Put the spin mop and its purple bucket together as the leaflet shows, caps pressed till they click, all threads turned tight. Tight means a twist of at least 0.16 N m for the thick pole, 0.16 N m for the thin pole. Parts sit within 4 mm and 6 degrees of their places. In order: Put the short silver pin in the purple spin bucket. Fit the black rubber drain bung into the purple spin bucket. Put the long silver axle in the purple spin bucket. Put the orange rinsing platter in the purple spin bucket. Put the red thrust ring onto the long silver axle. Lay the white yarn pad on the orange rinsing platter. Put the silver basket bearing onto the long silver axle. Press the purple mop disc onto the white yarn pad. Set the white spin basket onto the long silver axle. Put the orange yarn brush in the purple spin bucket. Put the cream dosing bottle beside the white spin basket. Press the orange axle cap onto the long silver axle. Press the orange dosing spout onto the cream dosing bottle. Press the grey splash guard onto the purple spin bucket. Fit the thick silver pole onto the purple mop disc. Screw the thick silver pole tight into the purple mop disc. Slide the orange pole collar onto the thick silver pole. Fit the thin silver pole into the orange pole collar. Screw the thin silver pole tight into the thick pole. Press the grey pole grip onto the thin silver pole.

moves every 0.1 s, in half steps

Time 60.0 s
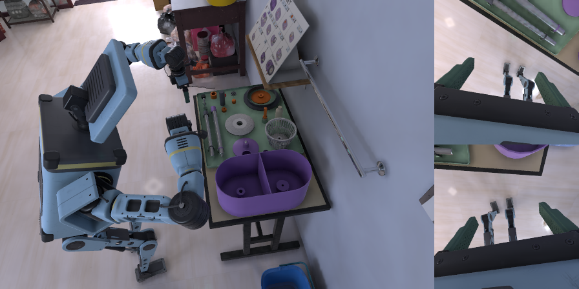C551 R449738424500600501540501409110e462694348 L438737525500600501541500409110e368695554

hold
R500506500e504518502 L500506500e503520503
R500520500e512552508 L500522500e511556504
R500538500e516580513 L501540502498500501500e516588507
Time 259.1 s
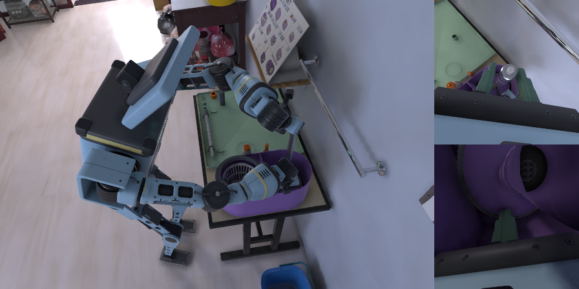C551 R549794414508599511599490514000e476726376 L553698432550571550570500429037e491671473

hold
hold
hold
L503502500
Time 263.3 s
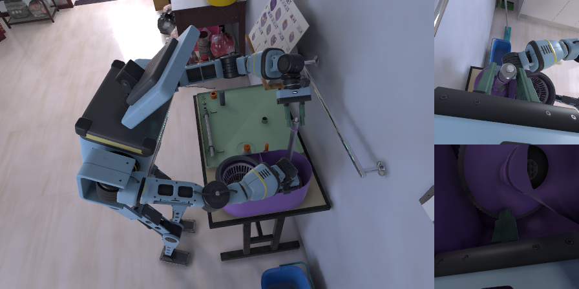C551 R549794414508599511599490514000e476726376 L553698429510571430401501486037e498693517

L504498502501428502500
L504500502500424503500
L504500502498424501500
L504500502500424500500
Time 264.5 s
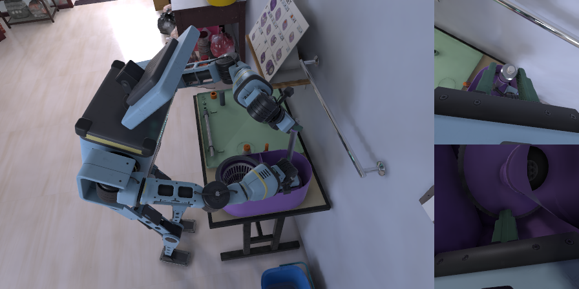C551 R549794414508599511599490514000e476726376 L554699431562571534547500412037e496674485

L498500504500440500500e468470409
L500500500500464500500
L500500500
hold
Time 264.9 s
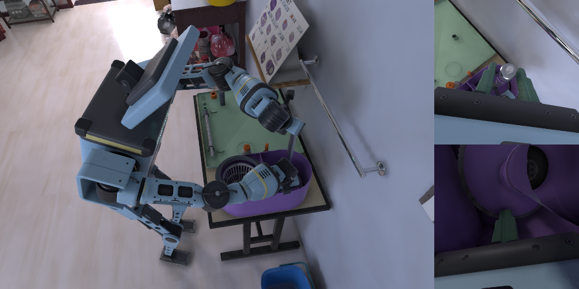C551 R549794414508599511599490514000e476725376 L553698432550571550571500429037e491671472

hold
hold
L502500499500500500463
hold
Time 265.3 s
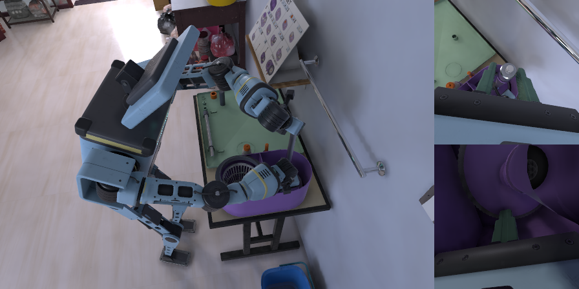C551 R549794414508599511599490514000e476725376 L553698432550571550571500429030e491671472

hold
hold
L500502500500510500500
L503502497500536500500e506474557
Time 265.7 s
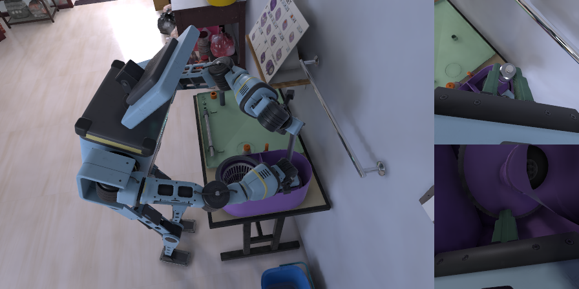C551 R549794414508599511599490514000e476725376 L553698432552571549569500427024e491670474

L504502499498558501500
L504504499497570500500e514478606
L503504495498584501500
L504502492498594501500
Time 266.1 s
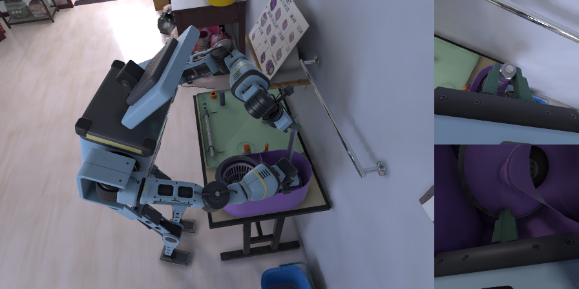C551 R549794414508599511599490514000e476726376 L554699431569571517523500403024e494665496

L502502493497596500500
L500502494497594500500
L500502494497588500500
L500500494497584500500
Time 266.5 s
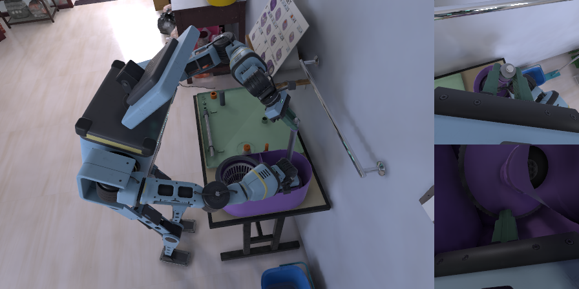C551 R549794414508599511599490514000e476726375 L554699430563571469455501411024e494673519

L500500494497578500500
L499500496497572500500
L499500496497570500500
L499500496497570500500
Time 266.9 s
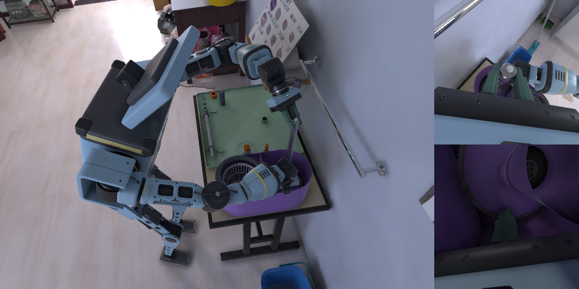C551 R549794414508599511599490514000e476726375 L553699429536571440414500448024e495683525

L497500497497570500500e519558463
L496500498497568500500e520564444
L497500500496564501500e517544431
L496500498496560501500
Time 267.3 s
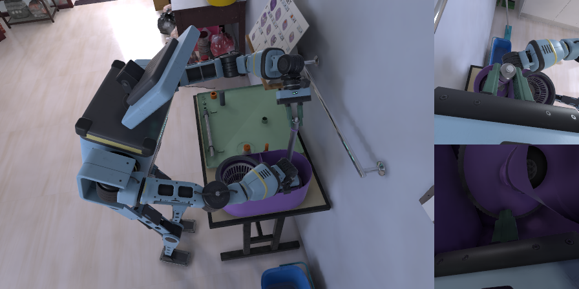C551 R549794414508599511599490514000e476726376 L552699429502571430400500497024e499693514

L496502498497556500500
L497502497497534500500
L499502498500512500513
L500502500500502500500
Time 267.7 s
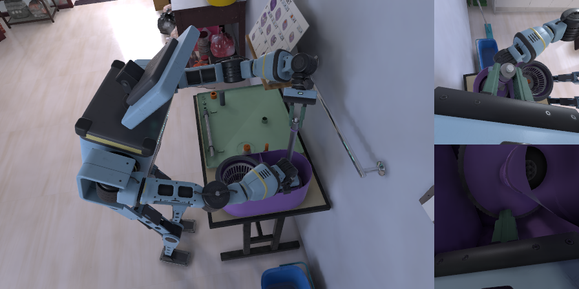C551 R549794414508599511599490514000e476726376 L552699429483571431403500523026e500691503

hold
hold
L503500500500496500500
L504500502500474500500
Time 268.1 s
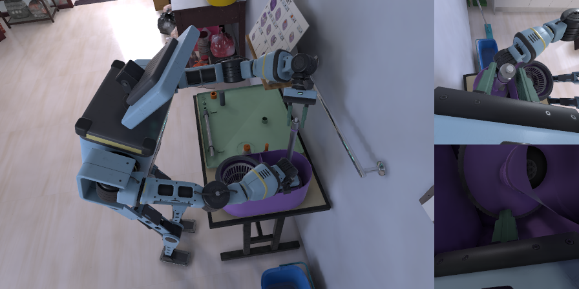C551 R549794414508599511599490514000e476726376 L552699429484570431403500522037e500691504

L504498502500452500500
L503496503500442500500
L503496500501438502500
L504500499501432502500e488490552
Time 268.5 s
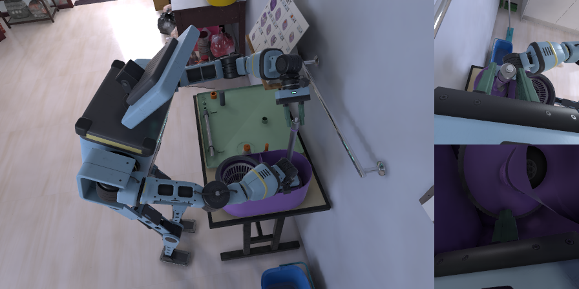C551 R549794414508599511599490514000e476726376 L552699429513571431402500482037e498695518

L506500500500428500500
L505500503498424501500
L505500503500422503500e500480494
L504502502501420502500
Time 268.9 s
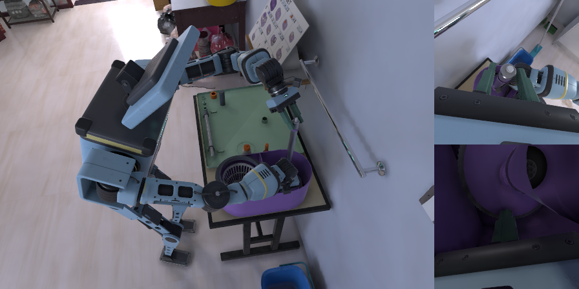C551 R549794414508599511599490514000e476726376 L553699430548571448427500432037e497690522

L504502502501414502500
L504500505501404502500
L502500506501396502500
L502500506501390502500e499460378
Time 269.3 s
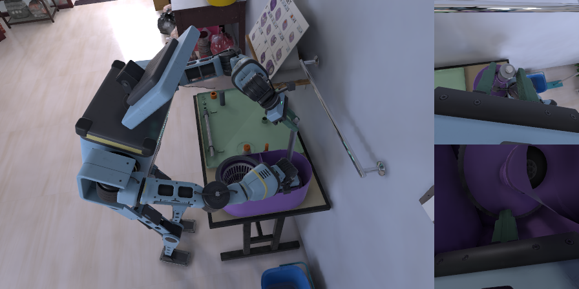C551 R549794414508599511599490514000e477726376 L554699431570571491488500401037e499683507

L500502506501392502500
L497502505503410500500e480460383
L495504504501426502500e472454401
L497500505501434502500e464454405
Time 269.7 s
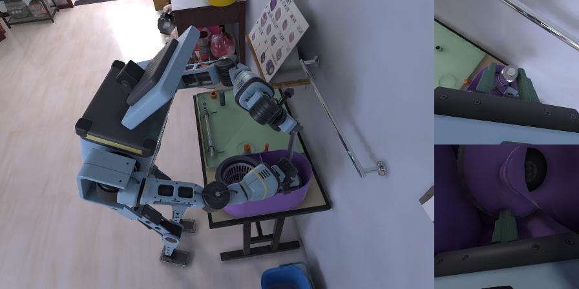C551 R549794414508599511599490514000e476726376 L554699432559571538554500416037e495675482

L497500503501454502500
L500500500500480500500
hold
hold
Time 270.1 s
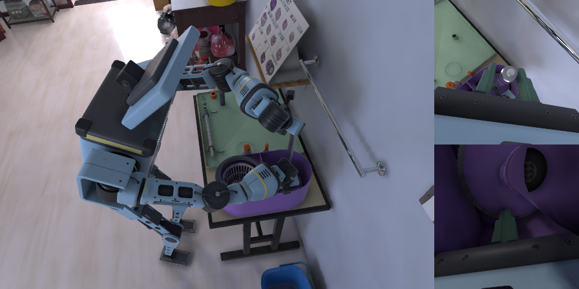C551 R549794414508599511599490514000e476726376 L553698432550571550571500429037e491672472

hold
hold
L500500500500500500463
hold
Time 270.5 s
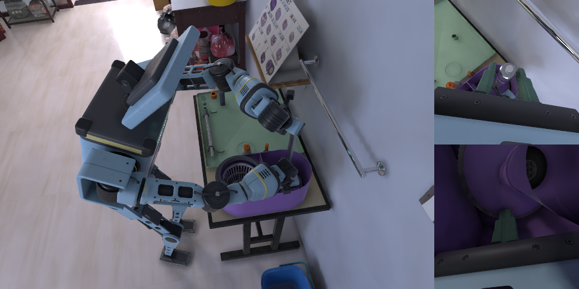C551 R549794414508599511599490514000e476726376 L553698432550571550570500429029e491672472

hold
hold
L502500499500510500500e503490516
L504502499500534500500e505472556
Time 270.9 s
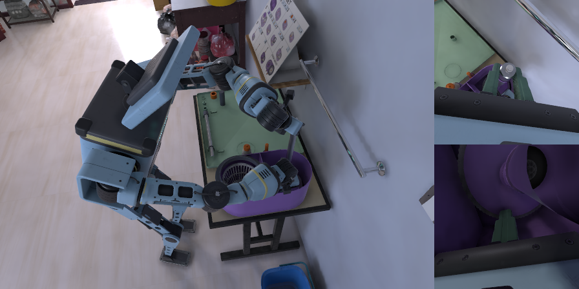C551 R549794414508599511599490514000e476726376 L554698432553571547566500425024e492671474

L504504499499556498500
L503504500499570498500
L503504497500584500500
L503504495500594500500
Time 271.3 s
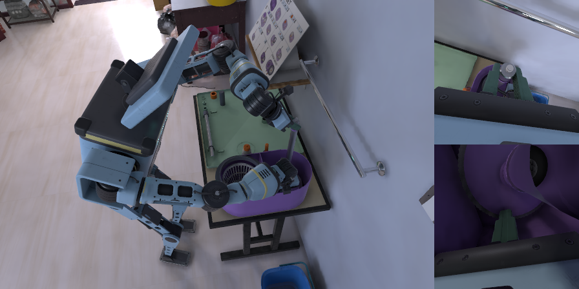C551 R549794414508599511599490514000e476725376 L554699431570571511515500401024e495668496

L502504493498598501500
L502502493498596501500
L499502493497592500500e495538590
L499502493497586500500
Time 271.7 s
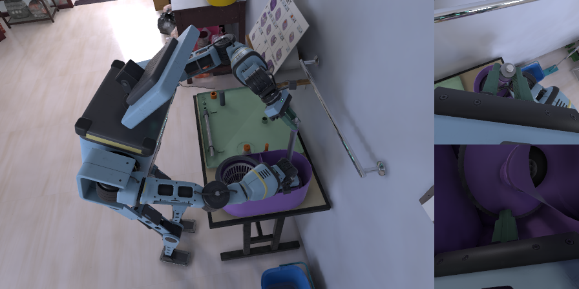C551 R549794414508599511599490514000e476726376 L554699430560571464448501415024e495675519

L498502494497578500500
L499502496497572500500
L500502497497570500500
L499502496497570500500
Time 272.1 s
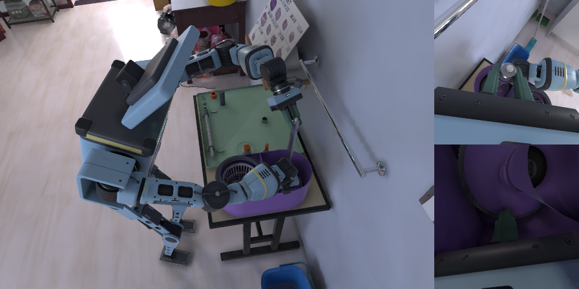C551 R549794414508599511599490514000e476726376 L553699429532571438411500454024e495684525

L497500497497572500500e517552465
L497500497497570500500e521556441
L497502497497566500500
L496502498497562500500
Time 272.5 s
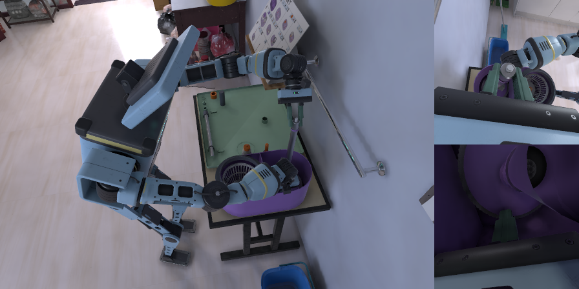C551 R549794414508599511599490514000e476726376 L552699429497571430400500504024e499692514

L496502498497554500500
L499502498498532501500
L500502497498510501513
hold
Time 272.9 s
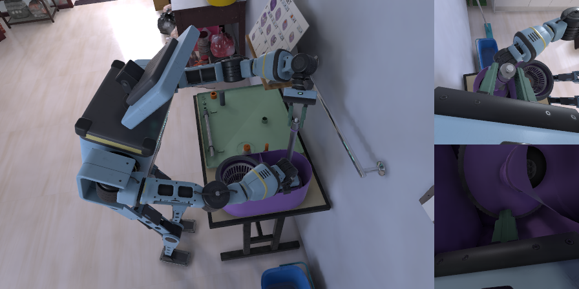C551 R549794414508599511599490514000e476726376 L552699429483571431403500524037e500690504

hold
hold
L501500502500492500500
L503500500500470500500
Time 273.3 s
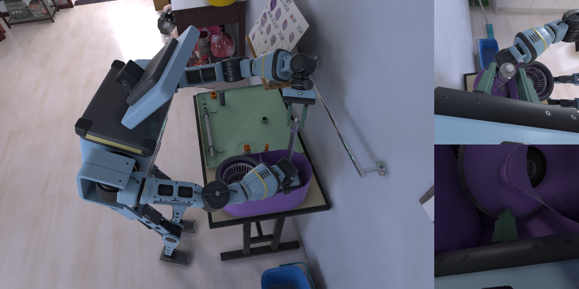C551 R549794414508599511599490514000e476726376 L552699429487570430402500518037e500691506

L504498502500450500500
L504498502501440502500
L504498502501436502500
L504500499500432500500e489486549
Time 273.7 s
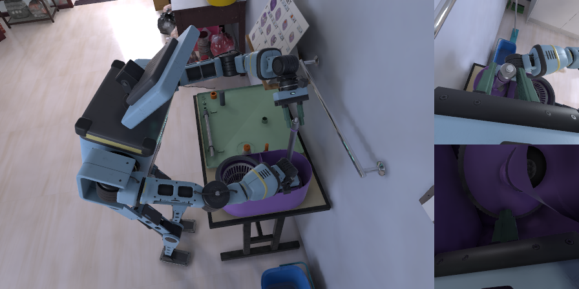C551 R549794414508599511599490514000e476726376 L553699429519571432404500473037e498693519

L504500502500426500500
L503500503501424502500
L504500502500422503500e499476493
L505500503498422501500
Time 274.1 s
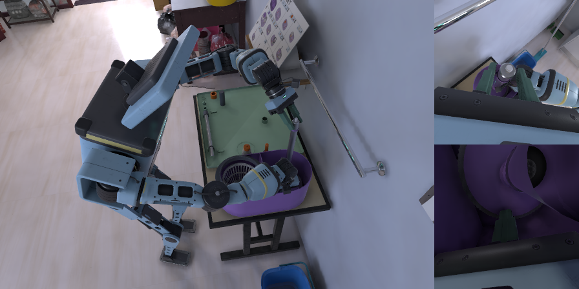C551 R549794414508599511599490514000e476726376 L553699430553571453434500425037e496688523

L505502503500416500500
L504502505501408502500
L504502505501400502500
L502500506501392502500
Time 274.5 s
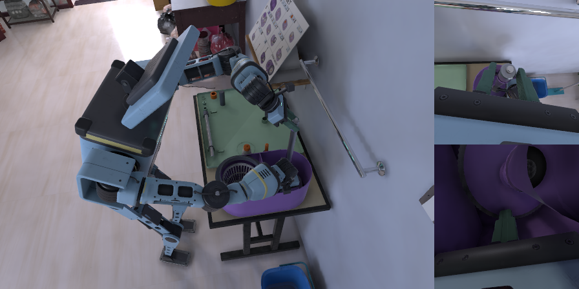C551 R549794414508599511599490514000e476726376 L554699431571571499498500400037e498681508

L500502506501394502500e492466366
L495504504501408502500e479456379
L495502504501424502500e471454394
L497500505501434502500e464460402
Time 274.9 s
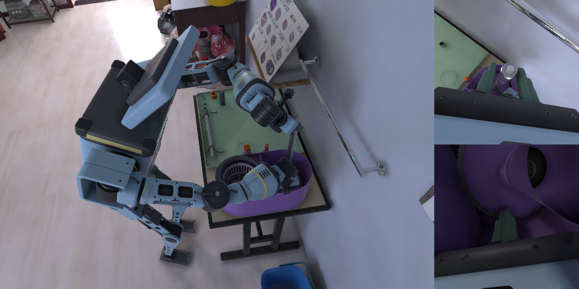C551 R549794414508599511599490514000e476726376 L554699432556571542560500420037e494673482

L498500504501456502500
hold
L500502500500498500500
hold
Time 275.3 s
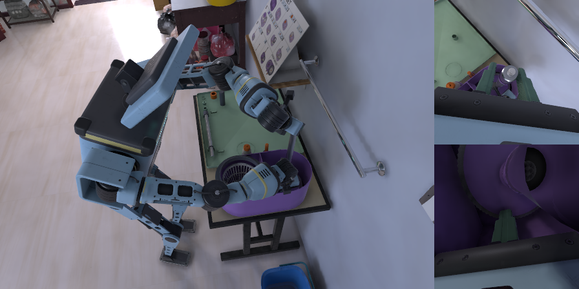C551 R549794414508599511599490514000e476725376 L553699432550571550570500429037e491671473

hold
hold
hold
L501502502500500500463
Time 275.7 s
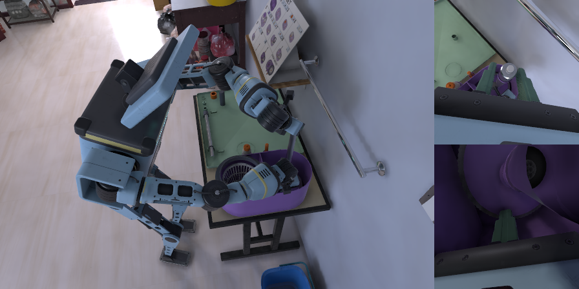C551 R549794414508599511599490514000e476725376 L553699432550571549570500429037e491671473

hold
hold
hold
L502500499500504500500
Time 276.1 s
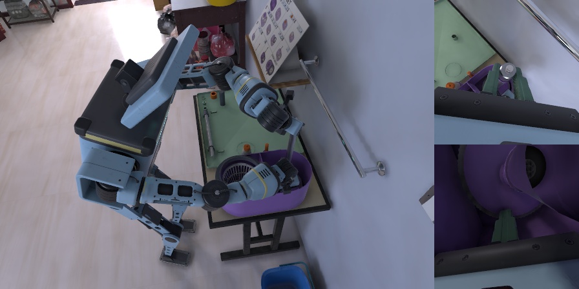C551 R549794414508599511599490514000e476725376 L553699432551571549570500429024e491671473

L503502497500530500500e512486545
Re500506494 L505502496500556500500
L506504498497570500500
L506502495497584500500e515498618
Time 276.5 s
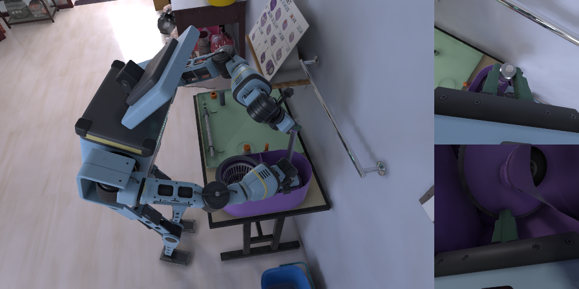C551 R549794414508599511599490514000e476726375 L554699431567571524534500406024e494669488

L504502492497594500500e509504626
L502502493497598500500e505520624
L499502493497596500500
L500502494497590500500e495536596
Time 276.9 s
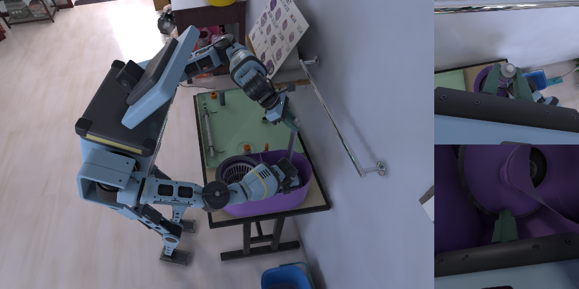C551 R549794414508599511599490514000e476726376 L554700430566571475464501407024e495672514

L499502493497586500500e492530572
L499500493497580500500
L499500496497572500500
L500500497497570500500
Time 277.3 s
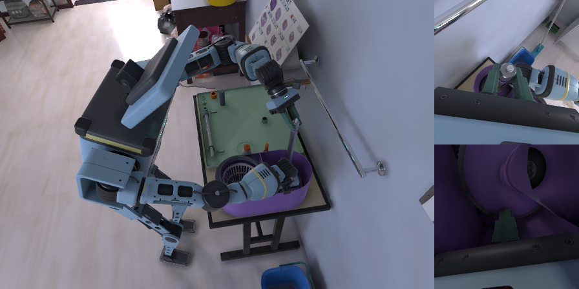C551 R549794414508599511599490514000e476725376 L553700429541571444419501442024e494679525

L497500497497570500500
L497500497497570500500e518562469
L497500497497568500500e522568445
L497500500496564501500e519548432
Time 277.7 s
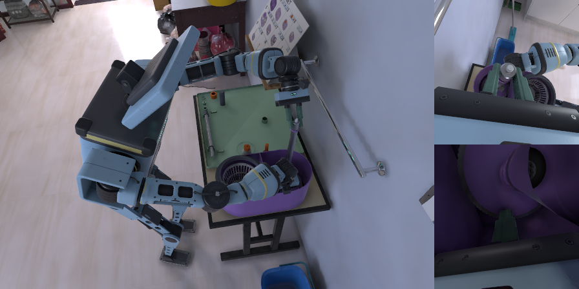C551 R549794414508599511599490514000e476726376 L553700429508572430401500489024e498691519

L496502498497562500500
L496502498497558500500
L497502497497536500500
L499502498500514500513
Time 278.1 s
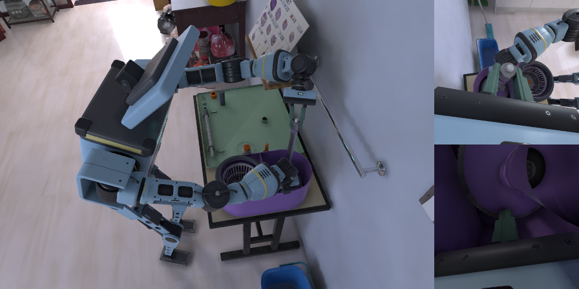C551 R549794414508599511599490514000e476725376 L552700428484571431403500523024e500691504

L500502500500502500500
hold
hold
L501500502500498500500
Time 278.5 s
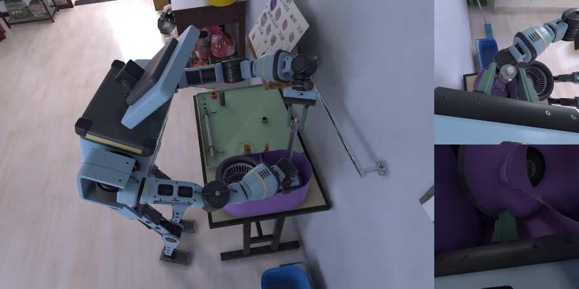C551 R549794414508599511599490514000e476726376 L552700428484570431403500523037e500691504

L503500500500478500500
L506498500500454500500
L504498502500442500500
L504498502501438502500
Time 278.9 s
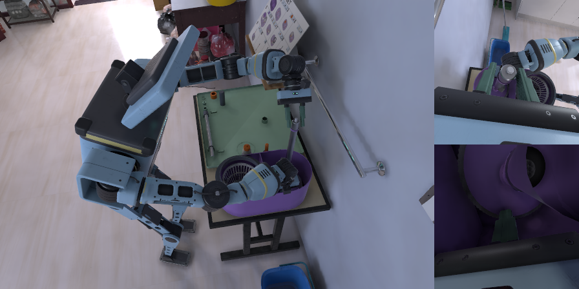C551 R549794414508599511599490514000e476726376 L552700429508571430401500489037e499694515

L504498502501432502500e488490554
L504498502500426500500
L504500502500426500500
L504500502500424503500e499480496
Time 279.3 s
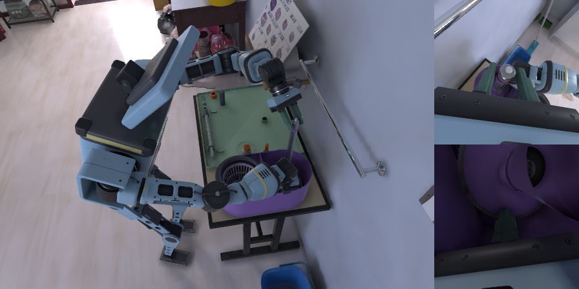C551 R549794414508599511599490514000e476726376 L553699429544571444421501439037e497691523

L504500502500422503500
L504502502501418502500
L504502505501410502500
L502502506500404500500
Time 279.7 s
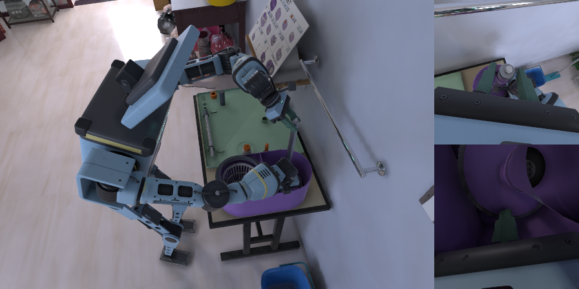C551 R549794414508599511599490514000e476725376 L554699430568571481474500404037e498685514

L502502506501396502500e503462385
L502502506501390502500
L498500504503402500500e481458375
L495504504501422502500e473452397
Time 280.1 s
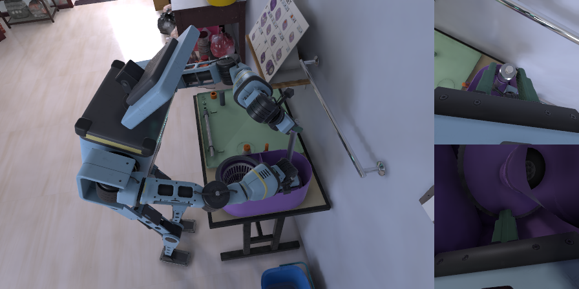C551 R549794414508599511599490514000e476726376 L554699431563571532545500411037e497677488

L497500505501432502500e465458406
L498500504501448502500e469474419
L497498500500474500500
hold
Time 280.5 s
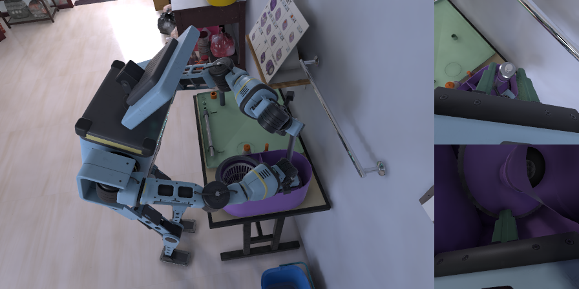C551 R549794414508599511599490514000e476726376 L553699431550571550570500429037e491671472

L501502502
hold
hold
L502500499500500500463
hold
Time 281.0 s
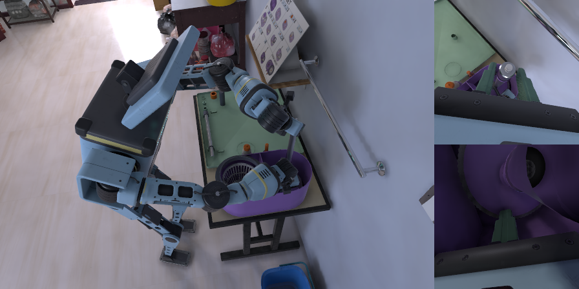C551 R549794414508599511599490514000e476726376 L553699432550571549570500429035e491671472

hold
hold
L503502500500512500500e505490522
L504504502500538500500e510476565
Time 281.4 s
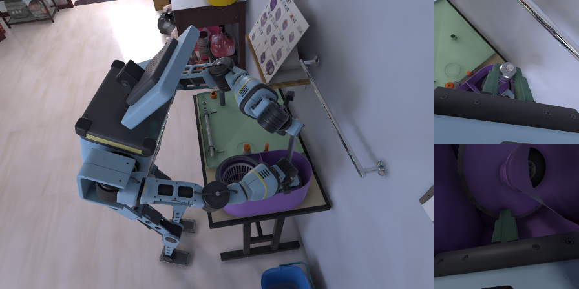C551 R549794414508599511599490514000e476726376 L554699431552571548568500427024e491671474

L505506503500560500500
L507508502499570498500e518490608
L506510498500574500500
L506512495500576500500
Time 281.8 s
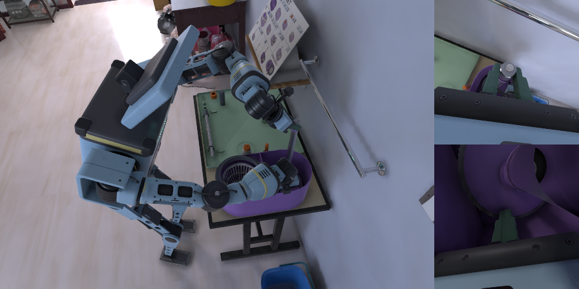C551 R549794414508599511599490514000e476726376 L554699432569571518525500403024e495667495

L506514495498576501500
R500506500 L505514493498578501500
R500508500 L502514493498578501500
L502512493498576501500
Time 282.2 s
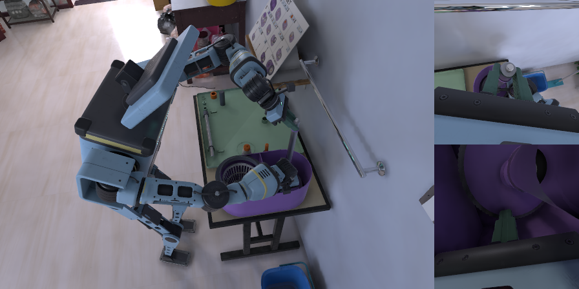C551 R549794414509599511599490514000e476726376 L554700430567571478468501405024e495673515

L502512493498576501500e496538561
L502512493498570501500e496534545
L502512496498564501500
L502512496498562501500
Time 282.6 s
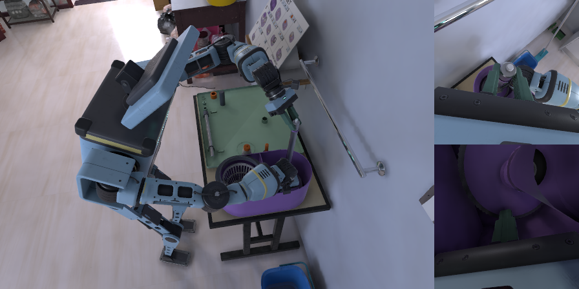C551 R549794414508599511599490514000e476726376 L553700429548571448426501433024e494680525

L499512496498564501500
L499512496498564501500
L499512496500564503500
L496512495500564503500
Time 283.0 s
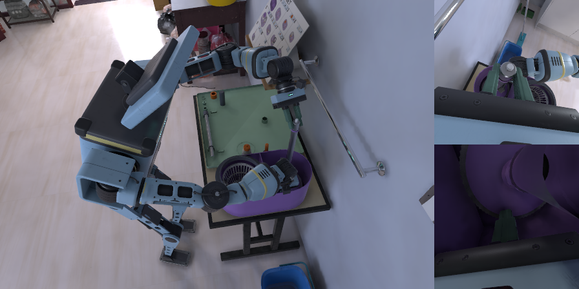C551 R549794414508599511599491514000e476726375 L553700429520571432404501473025e496687523

L496512498500564503500
L496512498500564503500
L496512498500558503500
L496512495500536503500
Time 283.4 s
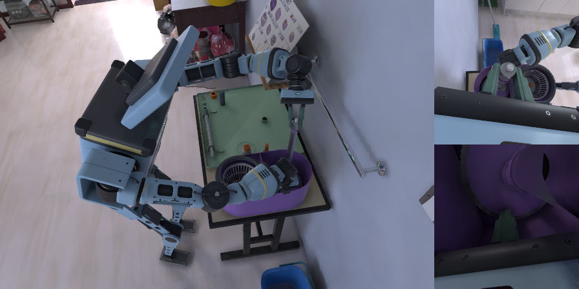C551 R549794414508599511599491514000e476726376 L552700429489570430401501516025e499689510

L497512497501516502500
hold
hold
R504498499 L500508500
